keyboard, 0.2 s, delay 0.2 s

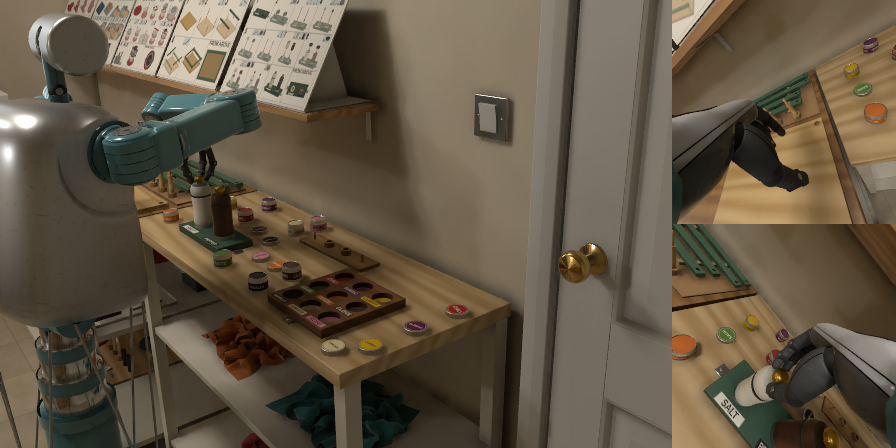R -387 499 1797, 0 100 0, 67 0 74, 24, tips 16 24 123, 25 59 125, 6 67 125. L -676 482 1961, 8 100 -5, -54 0 -84, 43, tips 15 -7 125, 15 -86 125, 6 -44 74. Base. Camera 656, -1 34 94, 100 4 0

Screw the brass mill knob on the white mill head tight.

R> f1 w1 q12 z11 index 0 -2 1 middle 0 -1 0
